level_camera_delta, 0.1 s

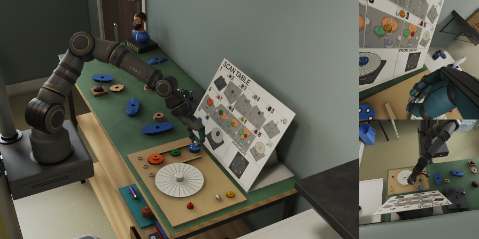R 58 946 1267, 8 100 1, 73 -5 -68, 11, tips 13 26 104, 21 48 105, 6 50 105. Base. Camera 1037, 0 56 83, 100 0 0

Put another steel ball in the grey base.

R460495566501490497489t501512497i498495498m500495498 B500500500
